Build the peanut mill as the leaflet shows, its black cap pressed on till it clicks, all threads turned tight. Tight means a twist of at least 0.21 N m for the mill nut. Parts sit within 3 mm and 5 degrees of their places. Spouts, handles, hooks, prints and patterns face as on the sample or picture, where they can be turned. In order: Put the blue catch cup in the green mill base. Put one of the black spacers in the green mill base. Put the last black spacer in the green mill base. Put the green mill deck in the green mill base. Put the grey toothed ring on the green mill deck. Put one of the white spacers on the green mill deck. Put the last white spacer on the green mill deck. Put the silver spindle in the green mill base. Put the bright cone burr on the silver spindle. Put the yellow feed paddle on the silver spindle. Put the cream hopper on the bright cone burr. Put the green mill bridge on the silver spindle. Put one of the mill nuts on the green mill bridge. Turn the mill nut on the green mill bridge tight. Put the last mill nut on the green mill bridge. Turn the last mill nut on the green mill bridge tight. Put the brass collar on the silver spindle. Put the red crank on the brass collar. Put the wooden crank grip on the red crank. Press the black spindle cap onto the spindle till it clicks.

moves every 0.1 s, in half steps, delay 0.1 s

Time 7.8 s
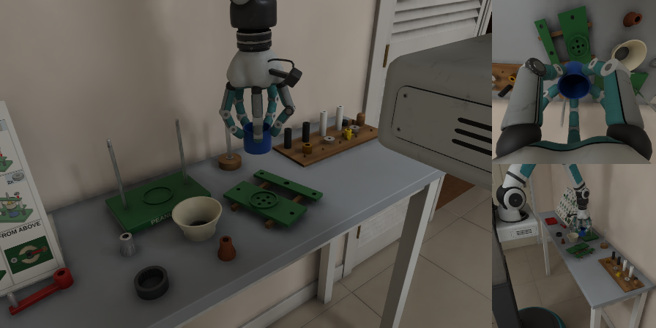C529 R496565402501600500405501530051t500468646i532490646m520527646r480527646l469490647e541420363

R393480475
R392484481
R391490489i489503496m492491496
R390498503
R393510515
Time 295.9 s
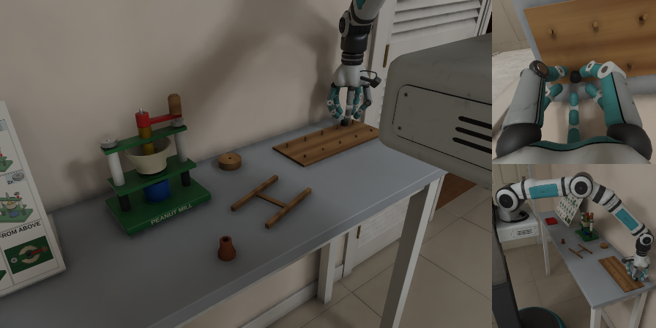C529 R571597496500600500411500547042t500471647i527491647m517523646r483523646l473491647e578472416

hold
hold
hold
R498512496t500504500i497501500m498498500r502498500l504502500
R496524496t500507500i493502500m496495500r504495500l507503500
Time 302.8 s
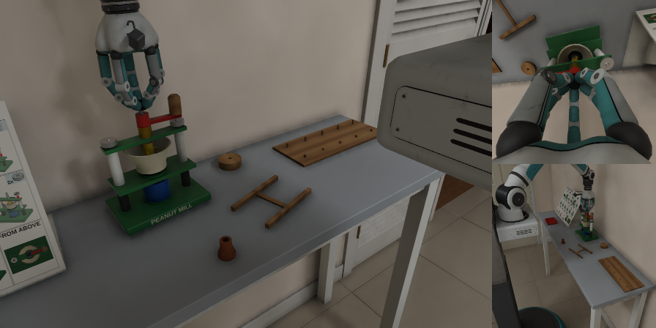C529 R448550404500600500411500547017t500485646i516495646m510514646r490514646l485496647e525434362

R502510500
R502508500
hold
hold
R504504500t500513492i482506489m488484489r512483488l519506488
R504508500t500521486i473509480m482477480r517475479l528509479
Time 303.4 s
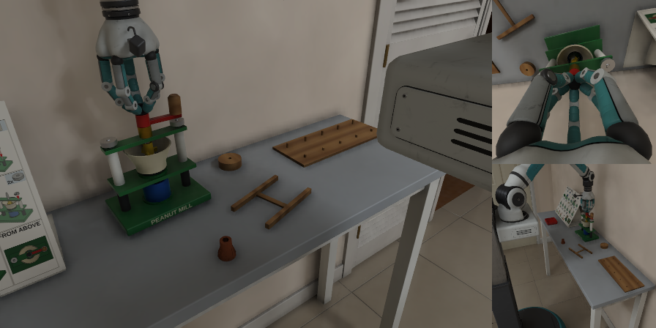C529 R448552404500600500411500546017t500485646i515495646m510514646r490514646l485496647e524435362

R504510500t500522486i471510478m481475478r519474477l530510478
R504512498
R504514498
Rr518474477
R506512499
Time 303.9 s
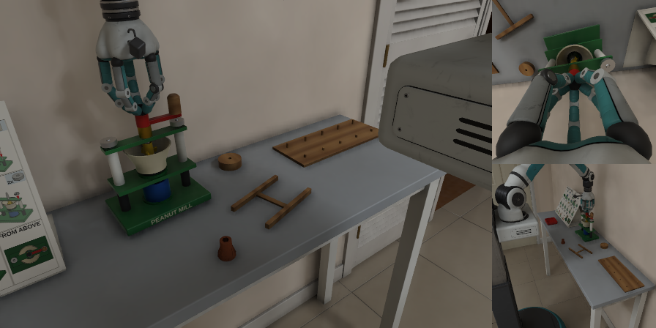C529 R447552404500600500411500546016t500486646i515495645m510514646r491513646l486496646e524435363

R506514499
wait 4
R502496498t500512493i483506490m489485489r511484489l518505489
R502494496t500501499i498501499m499498499r501498499l502501499
Rt500499500i501500500m500501500r500501500l500500499
Rl500500499
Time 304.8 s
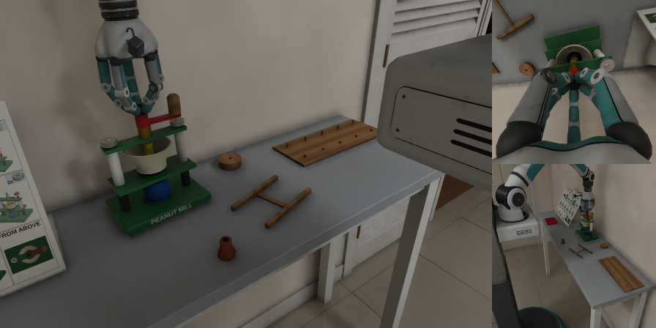C529 R447552403500600500411501546019t500484646i516495646m511515646r490515647l484495647e524435362

R504496498t500500499i500500499m500500499r500500499l500500499
Rt500500499i500500499m500500499r500500499
Rt500496499i504499499m502503499r498503499l497499499
R504492500t500490500i509497500m506507500r495507500l491497500
R504476500t500488501i511496501m507509501r493509501l487495500
R504462500t500492501i507498501m505506501r495506501l491497501
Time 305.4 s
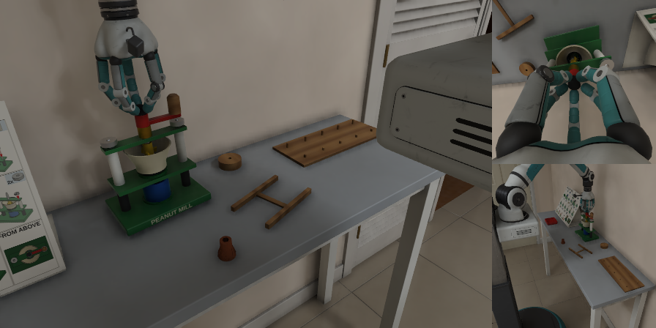C529 R447551403500600500411500546032t500477646i522493645m514520646r486519646l479494646e524434362

R504462500m502502501
R504470500l499500500
R502484500
hold
hold
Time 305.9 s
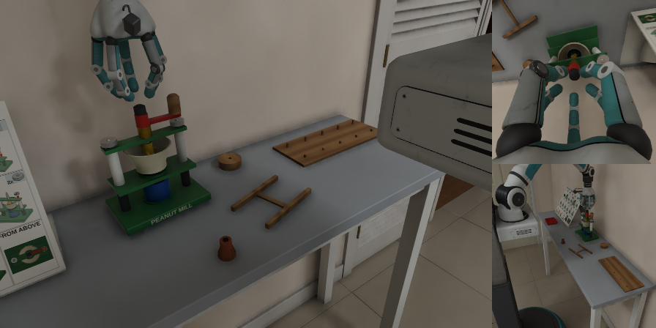C529 R447544403500600500411500546043t500471647i527491646m517524647r483524647l472491646e526432361

hold
R504474500t500498500i502499500m501501500r499501500l499499500
R508448497t500494500i506498500m503504500r497504500l496498500
R523428488t500494500i507498500m503505500r497505500l495498500
R542428476
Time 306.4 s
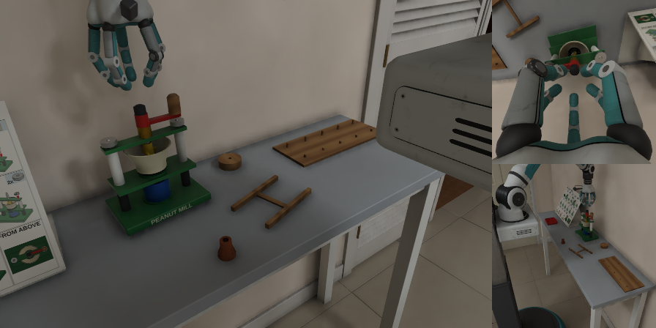C529 R449535402500600500411500546050t500466647i531490646m519526647r480527647l469490646e530427359

R552448469t500498500l497499500
R552476469m501501500
R535496481
hold
hold
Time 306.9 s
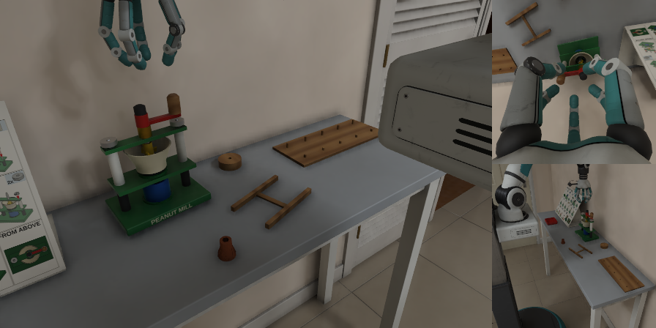C529 R458529397500600500411500546055t500465647i534489646m521528647r479529647l466489646e538418354

R502498500
hold
hold
hold
hold
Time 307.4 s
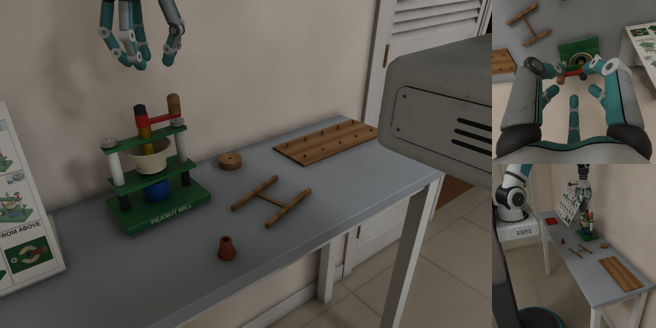C529 R458529397500600500411500546055t500465647i534489646m521529647r479529647l466489646e538419354

hold
hold
hold
hold
hold
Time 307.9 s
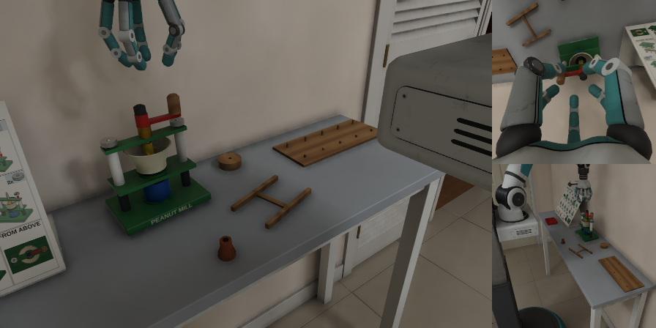C529 R458529397500600500411500546055t500465647i534489646m521529647r479529647l466489646e538419354

done
